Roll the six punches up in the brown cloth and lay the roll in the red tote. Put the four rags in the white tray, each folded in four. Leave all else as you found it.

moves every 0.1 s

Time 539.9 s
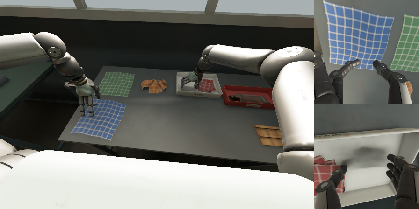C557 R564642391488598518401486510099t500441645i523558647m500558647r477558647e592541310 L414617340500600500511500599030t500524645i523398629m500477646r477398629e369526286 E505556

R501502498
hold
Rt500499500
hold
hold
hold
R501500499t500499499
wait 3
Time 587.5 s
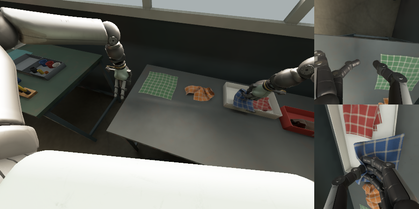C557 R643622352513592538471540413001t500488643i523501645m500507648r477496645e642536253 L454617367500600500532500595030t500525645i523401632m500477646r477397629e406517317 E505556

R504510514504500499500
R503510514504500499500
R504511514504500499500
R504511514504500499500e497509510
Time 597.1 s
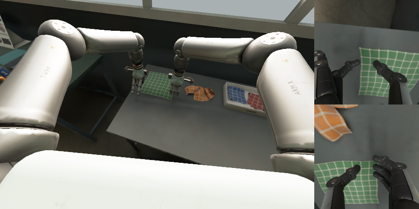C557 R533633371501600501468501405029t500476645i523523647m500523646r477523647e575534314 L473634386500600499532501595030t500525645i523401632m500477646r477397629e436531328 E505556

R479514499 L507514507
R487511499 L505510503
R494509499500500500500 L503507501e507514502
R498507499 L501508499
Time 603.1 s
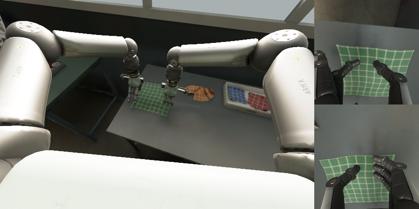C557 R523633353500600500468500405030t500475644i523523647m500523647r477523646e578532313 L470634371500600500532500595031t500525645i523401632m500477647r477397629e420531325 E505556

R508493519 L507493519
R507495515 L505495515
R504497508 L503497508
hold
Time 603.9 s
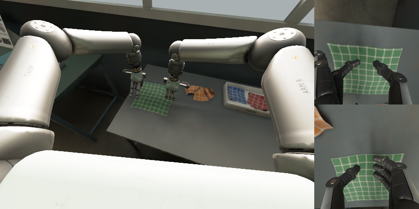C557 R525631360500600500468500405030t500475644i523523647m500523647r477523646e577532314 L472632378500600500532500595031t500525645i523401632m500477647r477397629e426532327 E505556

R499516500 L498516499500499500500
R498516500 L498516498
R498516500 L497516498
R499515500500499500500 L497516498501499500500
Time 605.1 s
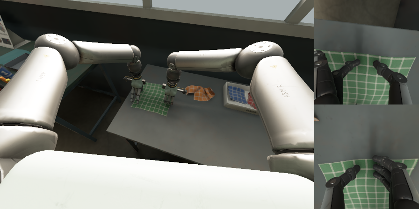C557 R524644361500600500470500405030t500475644i523523647m500523647r477523646e573540315 L470646378500600500530500595031t500525645i523401632m500477647r477397629e426539327 E505556

R500504499 L500503499
R501504499 L500504498
R501504499t500500501 L500504498
hold
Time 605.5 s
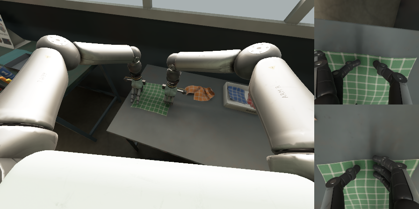C557 R524645361500600500470500405030t500475644i523523647m500523646r477523646e573541316 L470647378500600500530500595030t500525645i523401632m500478646r477397629e427540328 E505556

R501503499
R501503499500500500500
Rr500501501 L500503499m500499501
Rm500501501
Lm500498501
hold
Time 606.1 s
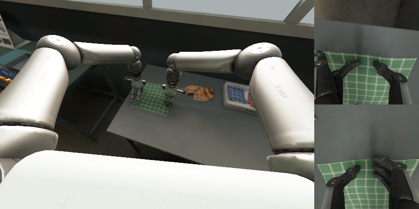C557 R524645361500600500470500405029t500476645i523523647m500523646r477523647e573541316 L470647378500600500530500595029t500525645i523401632m500478646r477397629e427540328 E505556

hold
Rt500503500i500496500m500497500r500497500 Lt500497501i500497497m500502501
R501502499t500505500i500495500m500495500r500495500 Lt500496500m500504500
Ri500495500r500495500 L500502499t500496500
Rt500505500i500495500m500496500r500495500 Lt500495500m500504500
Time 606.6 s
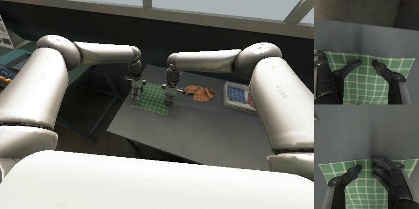C557 R524645361500600500470500405021t500479645i523518647m500519646r477519647e573541316 L470646378500600500530500595023t500522645i523401633m500481646r477397629e427540328 E505556

Rt500505500i500495500m500496500r500495500 Lt500495500m500504500
Ri500495500m500496500r500495500
Rt500504500i500495500m500496500r500495500 Lt500496500m500503500
Rt500504500i500495500m500496500r500495500 L500503498t500496501m500503501
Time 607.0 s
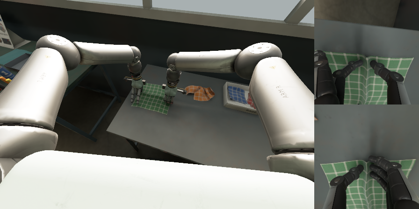C557 R524645361500600500470500405012t500484644i523513647m500514646r477513646e573541316 L470647378500600501530499595015t500517644i523402633m500485646r477397629e427540328 E505556

R500503498t500504500i500495499m500496500r500495500 Lt500496501m500503501
Rt500504501i500494500m500496501r500495500 Lt500496501m500503501
Rt500503501i500495500m500497501r500496500 L499503498t500495500m500504500
R501502499t500504500i500495500m500496500r500496500 L499503498t500495500m500505500
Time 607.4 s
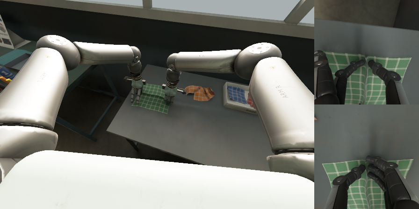C557 R524645361500600500470500405003t500488645i523507647m500510646r477508646e573541316 L470646378500600501530499595005t500512645i523402633m500489646r477397629e427540328 E505556

Rt500504500i500495500m500496500r500495500 Lt500495500
Rt500504500i500495500m500495500r500495500 Lt500496500m500504500
Rt500499500i500495500r500495500 Lt500496500m500504500
Rt500501500i500499500m500499500r500497500 Lt500501500m500505500
Rt500505498i500498499m500497499r500498499 Lm500503500
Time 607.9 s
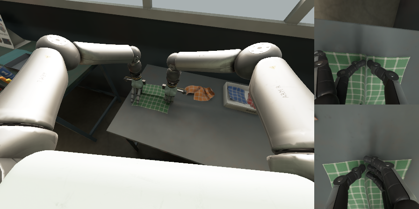C557 R524645361500600500470500405002t500488645i523502647m500508647r477504647e573541316 L470646378500600501530499595001t500510645i523402633m500492647r477397629e427540328 E505556

Rt500509497i500497498m500495498r500496498 Lt500495498m500506497r500501501
Rt500512495i500495497m500494497r500495497 Lt500491497i500499499m500511495r500503503
Ri500496498 Lt500488495i500503502m500515493r500506505
L500502498i500505504r500506505
Rm500493498 Li500505504r500506505
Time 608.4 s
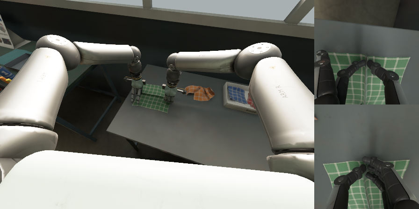C557 R524645361500600500470500405001t500491644i523499645m500509646r477502646e573541316 L470646378500600501530499595000t500509645i523407637m500492646r477402633e427540328 E505556

Li500503502r500506505
L499503498i500502501r500507505
Li500502501r500507504
Li500503502r500507504
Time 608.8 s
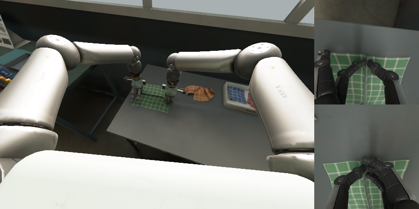C557 R524645361500600500470500405001t500491644i523499645m500509647r477502646e573541316 L470646378500600501530499595000t500509645i523411639m500492646r477410639e427540328 E505556

Li500505503r500507504
Lr500507504
Li500503501r500507504
Li500502501r500507503
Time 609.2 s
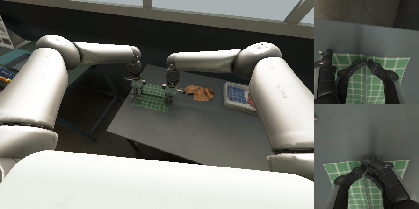C557 R524645361500600500470500405001t500491644i523499645m500509647r477502646e573541316 L470646378500600501530499595000t500509645i523415642m500492646r477417642e426540328 E505556

Li500503501
Li500504502
hold
Li500504502
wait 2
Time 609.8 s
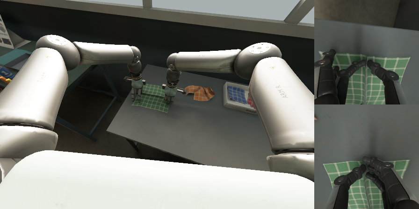C557 R524645361500600500470500405001t500491644i523499645m500509647r477502646e573541316 L470646378500600501530499595000t500509645i523421645m500492646r477422645e426540328 E505556

hold
Li500501500
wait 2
R501495498 L500494498
R501486498 L500485498
R502479499 L503478498
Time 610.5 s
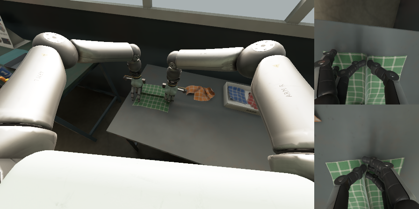C557 R524642361500600500470500405000t500492644i523498645m500510647r477502646e574539315 L470643377500600500530500595000t500509645i523422645m500492646r477422645e426538327 E505556

R504476497 L505475497
R508477496 L509476496
R511479496 L512478496
R513480496 L514480496
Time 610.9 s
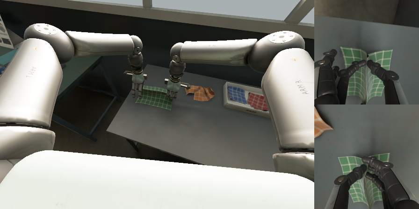C557 R527632360500600500470500405000t500492644i523498645m500510647r477501645e578533314 L474633377500600500530500595000t500509645i523422645m500492646r477422645e426533327 E505556

R515480496 L514480497500501500500
R514480495500501500500r500498499 L514480496
R514480495 L514480496
R514480495e509486495 L515479496
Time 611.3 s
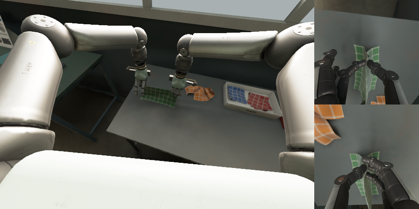C557 R534624358500600500469500405000t500492644i523498644m500510647r477501645e585528311 L480625376500600500531500595000t500509645i523422645m500492646r477422645e429529326 E505556

R514480496e508483494 L515480496
R514480496e507480493 L514480496500501500500e515486499
R514481495e507483493 L513481496e515482497
R512482496499501500500 L512482496e514486498
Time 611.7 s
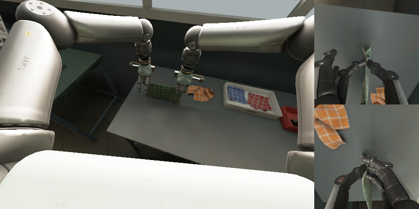C557 R539616357500600500469500405000t500492644i523498644m500510647r477501645e589520308 L487617374500600501532500595000t500509645i523422645m500492647r477422645e434522326 E505556

R510486496 L510486496e511493499
R505491498 L505491498
R502497499 L501497499
hold
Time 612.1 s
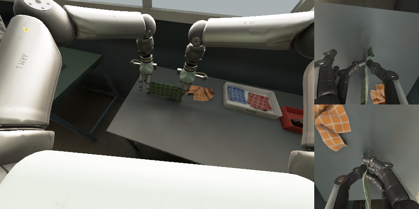C557 R541613356500600499468499405000t500492644i523498644m500510647r477501645e591518306 L489614374500600500531500595000t500509645i523422645m500492647r477422645e436519325 E505556

hold
hold
hold
hold
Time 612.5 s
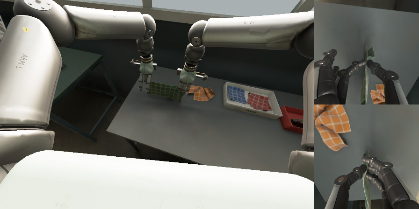C557 R541613356500600499468499405000t500492644i523498644m500510647r477501645e591518306 L489614374500600500531500595000t500509645i523422645m500492647r477422645e436519325 E505556

L498500499
hold
R500499498501500500500
R500499498
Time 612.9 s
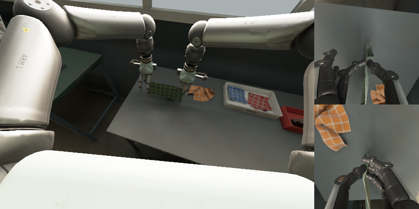C557 R541613356500600500468500405000t500492644i523498644m500510647r477501645e591518306 L488614374500600500532500595000t500508645i523422645m500492647r477422645e436520325 E505556

R500499499 L500499498
hold
hold
hold
